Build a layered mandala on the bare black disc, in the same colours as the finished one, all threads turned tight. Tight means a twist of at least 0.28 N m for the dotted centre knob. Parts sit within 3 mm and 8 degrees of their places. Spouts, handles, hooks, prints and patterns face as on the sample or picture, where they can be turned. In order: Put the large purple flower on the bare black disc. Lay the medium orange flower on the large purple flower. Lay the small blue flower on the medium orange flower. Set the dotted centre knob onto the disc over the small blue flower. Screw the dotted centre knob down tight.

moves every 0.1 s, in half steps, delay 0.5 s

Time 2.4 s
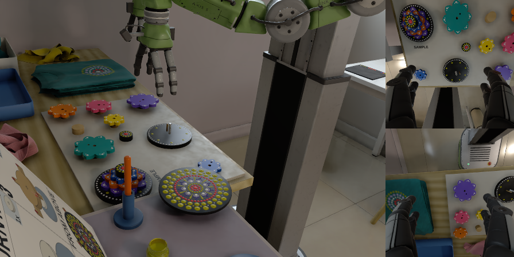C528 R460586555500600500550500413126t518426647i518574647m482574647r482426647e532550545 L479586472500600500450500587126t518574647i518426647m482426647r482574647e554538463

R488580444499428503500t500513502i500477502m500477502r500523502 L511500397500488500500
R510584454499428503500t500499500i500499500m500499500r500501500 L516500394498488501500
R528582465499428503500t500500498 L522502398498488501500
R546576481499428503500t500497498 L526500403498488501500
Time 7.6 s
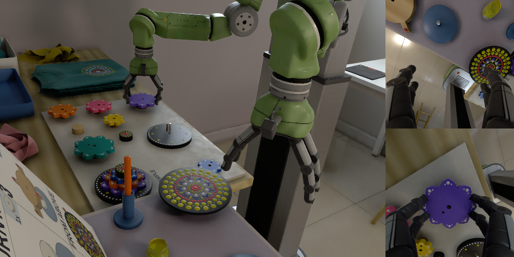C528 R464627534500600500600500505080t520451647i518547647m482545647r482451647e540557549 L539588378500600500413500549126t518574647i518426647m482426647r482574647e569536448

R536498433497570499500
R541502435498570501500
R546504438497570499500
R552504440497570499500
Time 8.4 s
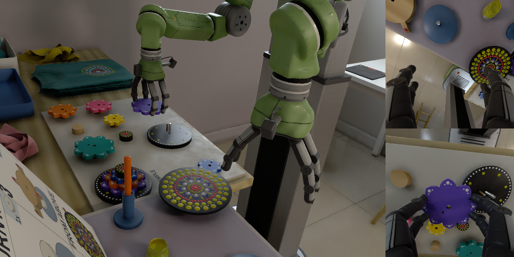C528 R474619504499600501559501419080t520451647i518547647m482545647r482451647e533559553 L539588378500600500413500549126t518574647i518426647m482426647r482574647e569536448

R527500486498542501500
R513500494500524500500
Ri501477498m501480498r501523498
Ri501477498m501480498r501523498
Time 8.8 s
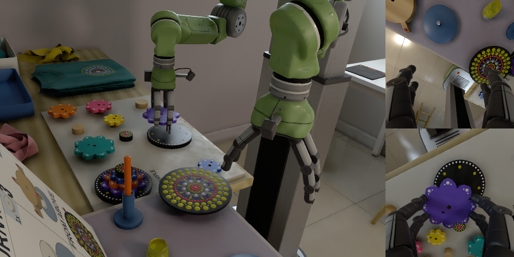C528 R485620492500600501512501401080t520451647i518547647m482545647r482451647e530560553 L539588378500600500413500549126t518574647i518426647m482426647r482574647e569536448

Ri501477498m501480498r501523498
Ri501477498m501480498r501523498
R501502502497502499500i501477498m501480498r501523498
R503504501i502477498m502480498r502523498
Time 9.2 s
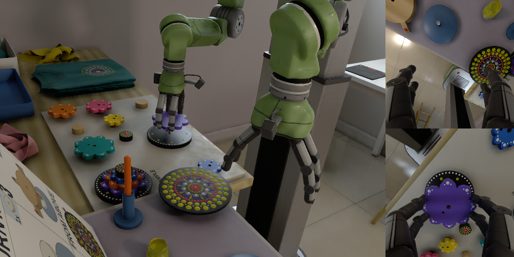C528 R490620488499600501481501402080t519451647i518547647m482545647r482451647e529561554 L539588378500600500413500549126t518574647i518426647m482426647r482574647e569536448

R503506501500502500500i502477498m502480498r502523498
R501506502i502477498m502480498r502523498
R501508502i502477498m502480498r502523498
R501508502i502477498m502480498r502523498
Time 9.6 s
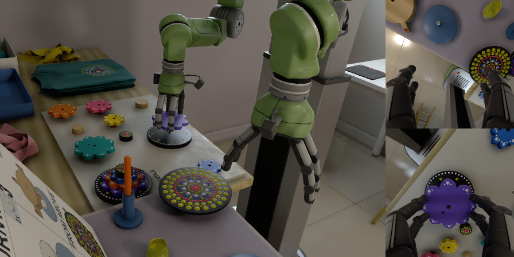C528 R490621488500600501480501402080t519451647i518547647m482545647r482451647e529561554 L539588378500600500413500549126t518574647i518426647m482426647r482574647e569536448

R501510502i502477498m502480498r502523498
R501510502i502477498m502480498r502523498
R501510502i502477498m502480498r502523498
R501508502i502477498m502480498r502523498
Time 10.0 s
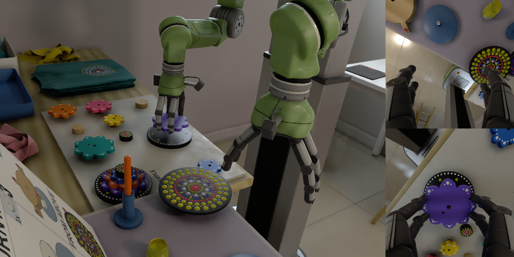C528 R490622488500600501479501402080t519451647i518547647m482545647r482451647e529561554 L539588378500600500413500549126t518574647i518426647m482426647r482574647e569536448

R501504502i502477498m502480498r502523498
Ri502477498m502480498r502523498
Ri502477498m502480498r502523498
Ri502477498m502480498r502523498
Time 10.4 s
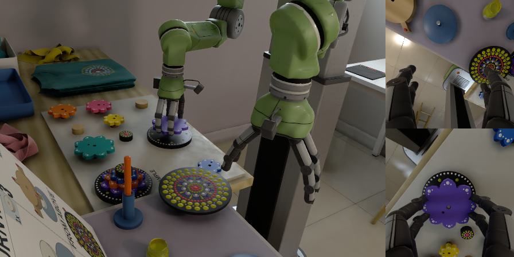C528 R490624487500600500479500402080t519451647i518547647m482545647r482451647e529561554 L539588378500600500413500549126t518574647i518426647m482426647r482574647e569536448

R501500502i502477498m502480498r502523498
R501506502i502477498m502480498r502523498
R501512502i502477498m502480498r502523498
R501516502i502477498m502480498r502523498
R501516502t499510500i502483499m502485499r502518499
R501514502t499503500i501494500m501495500r501506500
R501510502t500499500i500501500m500501500r500499500
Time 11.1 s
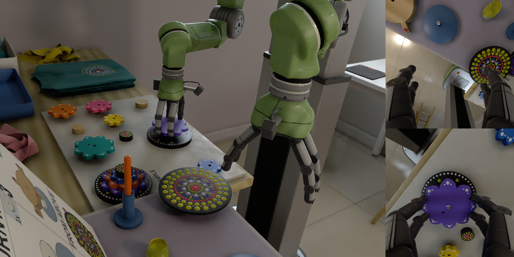C528 R490625488500600500479500402080t519451647i518547647m482545647r482451647e529562554 L539588378500600500413500549126t518574647i518426647m482426647r482574647e569536448

Rt500499500i500501500m500501500r500499500
Rt500499500i500501500m500501500r500499500
Rt500498500i500502500m500502500r500498500
Rt500496500i500503500m500504500r500496500
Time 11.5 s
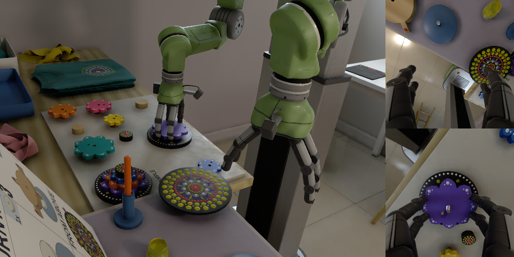C528 R490628488500600500479501402080t519451647i518547647m482545647r482451647e529562554 L539588378500600500413500549126t518574647i518426647m482426647r482574647e569536448

R503500501i500503500
Rt499498500
R501500502t499501500m500503500r500501500
R501498502t499500500i500503500m500505500r500499500
R501488502t500499500i500503500m500505500
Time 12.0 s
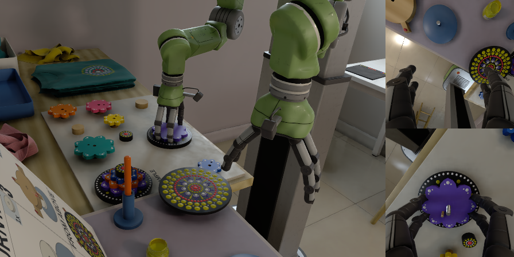C528 R490630488500600500479500402086t520448647i518550647m482548647r482448647e529562554 L539588378500600500413500549126t518574647i518426647m482426647r482574647e569536448

R499476503t500499500
R489466505500502500500r500499500
R477466508t499505500i500498500m500498500r500502500
R455476512t499506500i500496500m500496500r500504500
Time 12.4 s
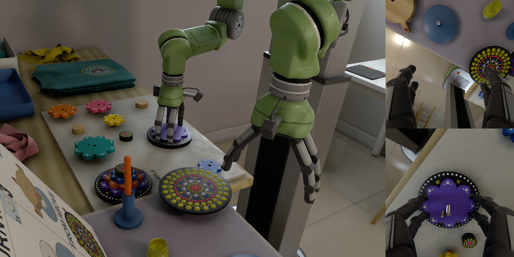C528 R490630488500600500479500402091t519445647i518553647m482552647r482446647e529562554 L539588378500600500413500549126t518574647i518426647m482426647r482574647e569536448

R433490517500502500500r500504500
R412498520t500502500i500496500m500496500r500504500
R402500522i500496500m500496500r500504500
R399500523501502502500t500501500
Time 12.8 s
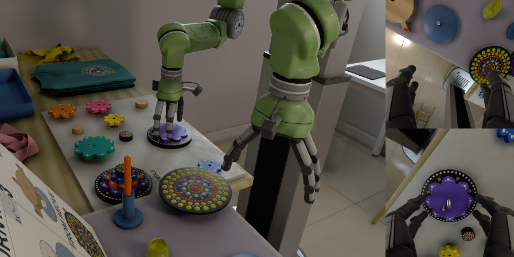C528 R489625488500600500478500402094t519445647i518555647m482556647r482445647e529562554 L539588378500600500413500549126t518574647i518426647m482426647r482574647e569536448

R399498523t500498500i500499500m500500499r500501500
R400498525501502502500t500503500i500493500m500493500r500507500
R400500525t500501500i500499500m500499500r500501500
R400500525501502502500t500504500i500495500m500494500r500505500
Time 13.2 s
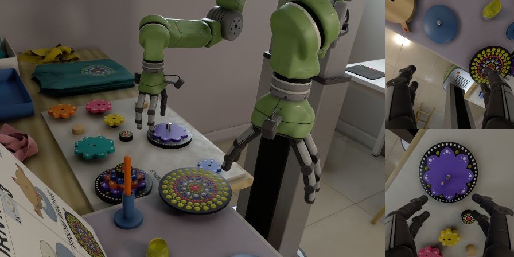C528 R474623491501600500477500403084t518450647i518551647m482551647r482449647e527562549 L539588378500600500413500549126t518574647i518426647m482426647r482574647e569536448

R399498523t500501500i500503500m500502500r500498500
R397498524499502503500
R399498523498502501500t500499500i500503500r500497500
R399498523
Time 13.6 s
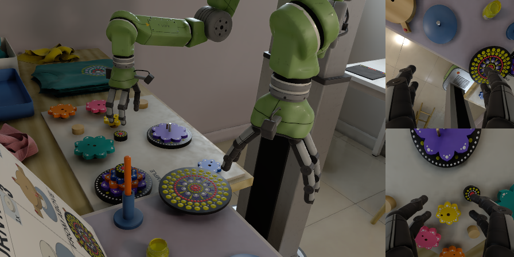C528 R453623496501600500476500403079t518451647i518546647m482547647r482454647e517561541 L539588378500600500413500549126t518574647i518426647m482426647r482574647e569536448

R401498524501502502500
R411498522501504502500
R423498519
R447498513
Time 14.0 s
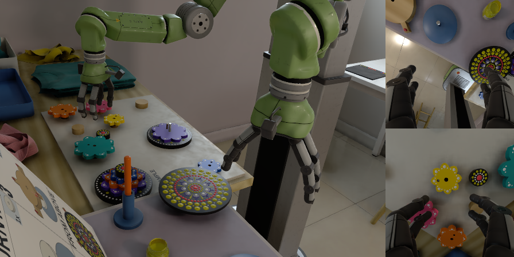C528 R431623501501600499475500403079t518453647i518547647m482547647r482453647e503558535 L539588378500600500413500549126t518574647i518426647m482426647r482574647e569536448

R467496508
hold
R499498503
hold
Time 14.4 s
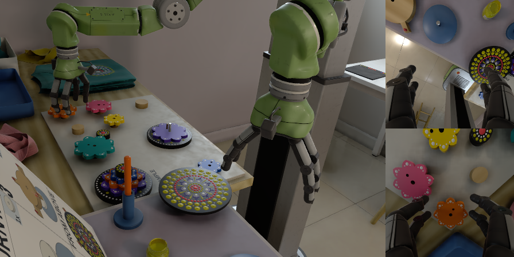C528 R411623505501600500473500404079t518452647i518548647m482548647r482452647e485551532 L539588378500600500413500549126t518574647i518426647m482426647r482574647e569536448

hold
R500506500501502502500
R500514500t500503500i500498500m500498500r500502500
R500520500t500505500i500496500m500495500r500505500
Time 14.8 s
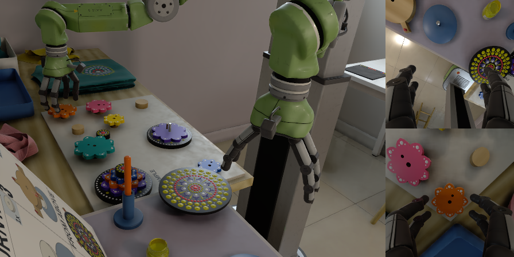C528 R405623507501600500473500404079t518452647i518548647m482548647r482452647e477547531 L539588378500600500413500549126t518574647i518426647m482426647r482574647e569536448

R500522500
R503520501t500503500i500496500m500495500r500505500
R503512501t500504500i500495500m500495500r500505500
R503506501t500504500m500495500r500505500
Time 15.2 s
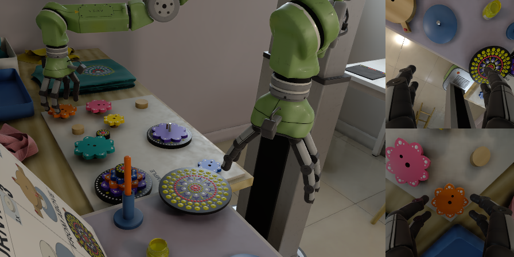C528 R405624507500600500472500404079t518452647i518548647m482548647r482452647e477547531 L539588378500600500413500549126t518574647i518426647m482426647r482574647e569536448

Rt500504500i500495500m500495500r500505500
R501500502t500505500i500495500m500500499r500500499
Rt500501500i500499500m500499500r500501500
Rt500506499i500491499m500490499r500510499
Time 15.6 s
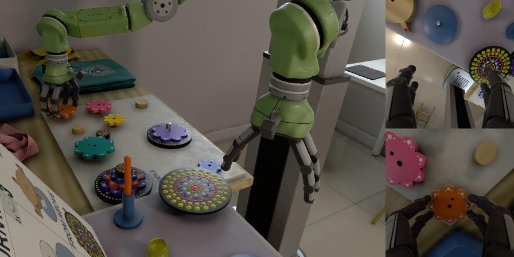C528 R405629507500600500472500404070t518457647i518543647m482542647r482458647e476547530 L539588378500600500413500549126t518574647i518426647m482426647r482574647e569536448

Rt500512498i500482497m500480497r500519497
R503498501500498500500t500516497i500476495m500475495r500524495
R511492500500486500500
R521484497498470501500m500477495
R541474493498452501500
R556466488500438500500
R572462485503430501500
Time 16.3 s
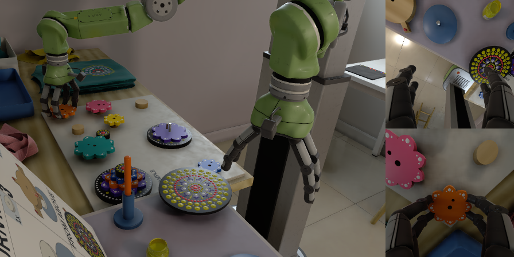C528 R405629507500600500472500404061t518462647i518539647m482539647r482462646e476547530 L539588378500600500413500549126t518574647i518426647m482426647r482574647e569536448

R580460484500428500500
R586466481500428500500
R584474482502428499500
R584486482502428499500
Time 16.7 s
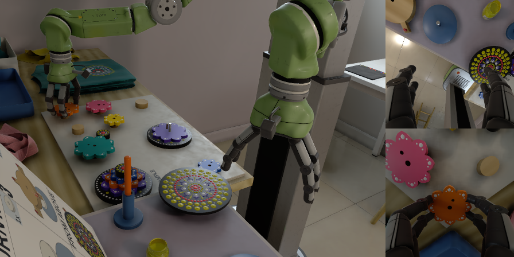C528 R409627506500600499492499400061t518462647i518538646m482538646r482462646e481550531 L538588378500600500413500549126t518574647i518426647m482426647r482574647e569536448

R584494482501430497500
R586500481501430497500
R584502482500430500500
R584504482500428500500
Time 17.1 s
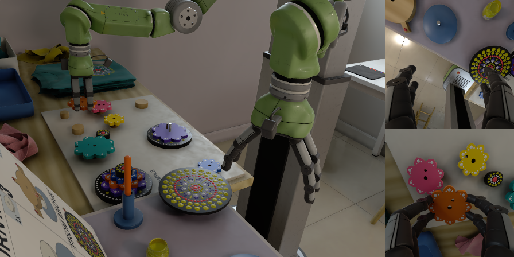C528 R424619503499600499541500409061t518462647i518538646m482538646r482462646e496555534 L539588378500600500413500549126t518574647i518426647m482426647r482574647e569536448

R585504484499428498500
R582504483499430498500
R582506483500430500500
R582506483500430500500
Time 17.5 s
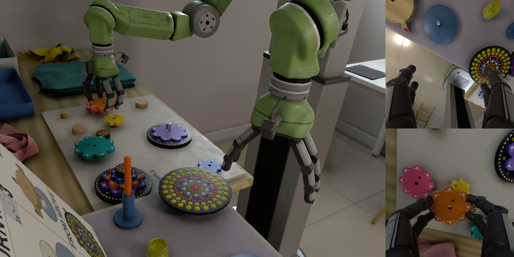C528 R441617499499600500580501440060t518462647i518538646m482538646r482462646e509558537 L539588378500600500413500549126t518574647i518426647m482426647r482574647e569536448

R583506485501430497500
R582506483499430498500
R582506483500430500500
R577504485500430500500
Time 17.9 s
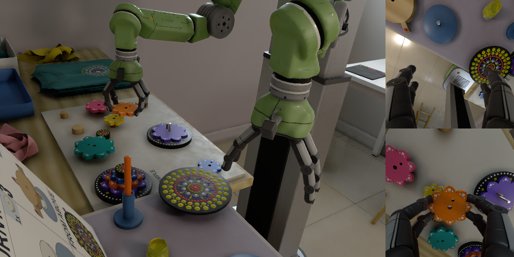C528 R459618495499600500599501488060t518462647i518538646m482538646r482462646e520559542 L539588378500600500413500549126t518574647i518426647m482426647r482574647e569536448

R565504488499432498500
R545502493499444498500
R529502496499460498500
R514500498499480498500
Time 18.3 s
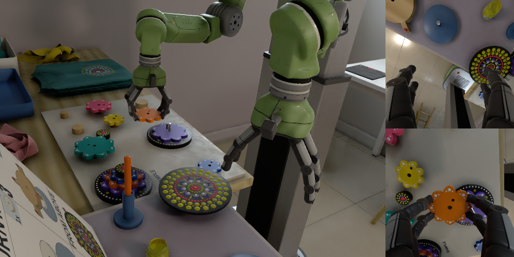C528 R476619491499600500593501538060t518462647i518538646m482538646r482462646e527558549 L539588378500600500413500549126t518574647i518426647m482426647r482574647e569536448

hold
hold
R501500502500500500500
hold
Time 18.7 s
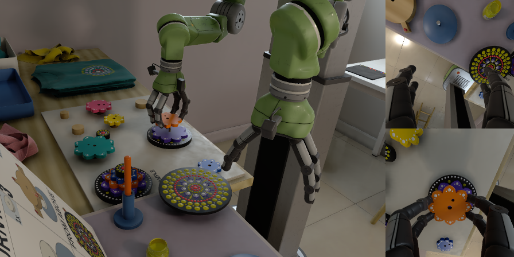C528 R489620488499600500565501576060t518462647i518538646m482538646r482462646e530557554 L539588378500600500413500549126t518574647i518426647m482426647r482574647e569536448

R500502504
R500504504500498500500
R500506504
R501508502
R501508502
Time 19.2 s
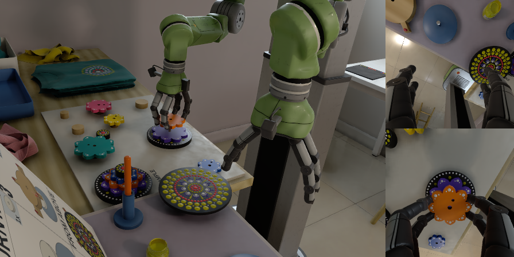C528 R491621487500600500557500582060t518462647i518538646m482538646r482462646e530557554 L539588378500600500413500549126t518574647i518426647m482426647r482574647e569536448

R501508502
R501510502
R501510502
R501510502
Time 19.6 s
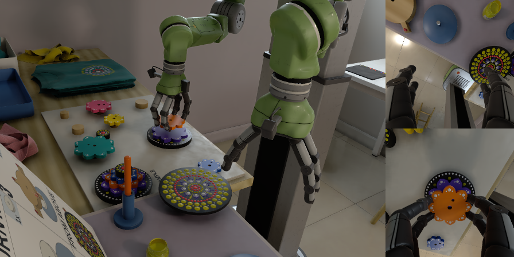C528 R491622488500600500557500582060t518462647i518538646m482538646r482462646e530557554 L539588378500600500413500549126t518574647i518426647m482426647r482574647e569536448

R501508502
hold
hold
hold
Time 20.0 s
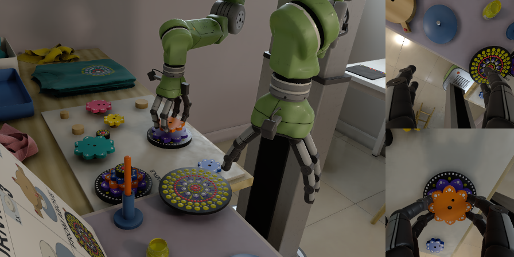C528 R491624488500600500557500582060t518462647i518538646m482538646r482462646e530558554 L539588378500600500413500549126t518574647i518426647m482426647r482574647e569536448

R501504502
R501510502t500512498i500483497m500483497r500517497
R501512502t500504500i500494500m500494500r500506500
R501510502t500499500i500501500m500501500r500499500
Rt500499500i500501500m500501500r500499500
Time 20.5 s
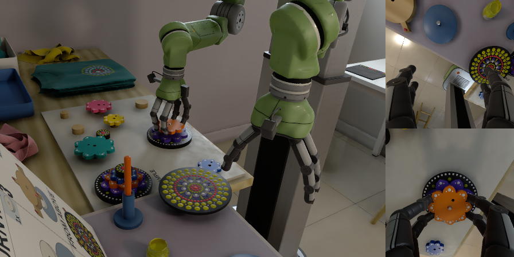C528 R491625488500600500557500582060t518462647i518538646m482538646r482462646e530558554 L539588378500600500413500549126t518574647i518426647m482426647r482574647e569536448

Rt500498500i500502500m500501500r500498500
Rt500498500i500502500m500502500r500498500
Rt500496500i500504500m500504500r500496500
Rt500497500r500497500
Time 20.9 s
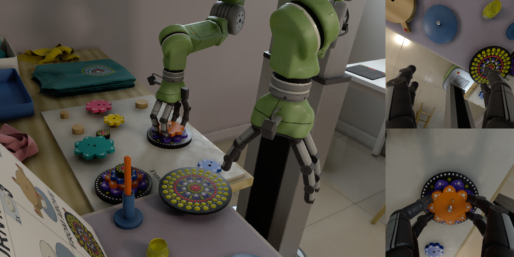C528 R491628488500600500557500582063t518461647i518540647m482540647r482461647e530558554 L539588378500600500413500549126t518574647i518426647m482426647r482574647e569536448

Ri500502500m500502500
hold
R501498502t500498500i500502500m500502500r500498500
R501488502
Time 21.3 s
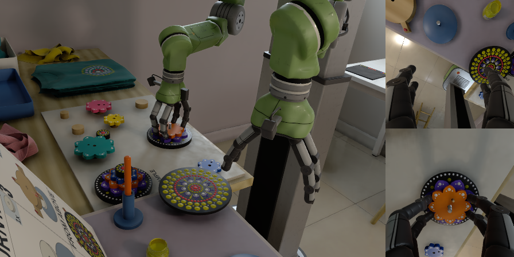C528 R491628488500600500557500582067t518458647i518541647m482541647r482459647e530558554 L539588378500600500413500549126t518574647i518426647m482426647r482574647e569536448

R503476501i500502500r500498500
R507470492500496500500
R518472481500490500500t500503500i500497500m500497500r500503500
R533482461500486500500t500505500i500495500m500495500r500505500
R547496444500486500500m500495500r500505500
